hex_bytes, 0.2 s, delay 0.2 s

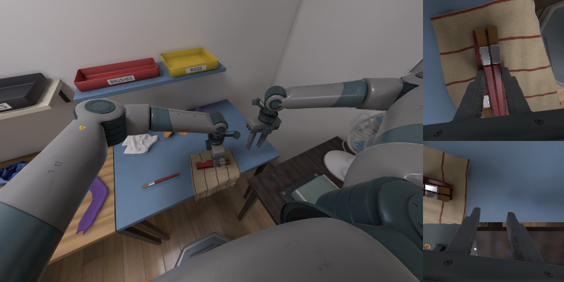R 205 540 432, -7 100 -2, 96 8 26, 46. L 20 617 391, 0 100 0, 19 0 -98, 29. Base. Head -23 49. Camera 651, 0 76 65, 100 0 0

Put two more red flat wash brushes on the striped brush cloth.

800800800800800800A447FA7FC80F800800800D0D800800800800800
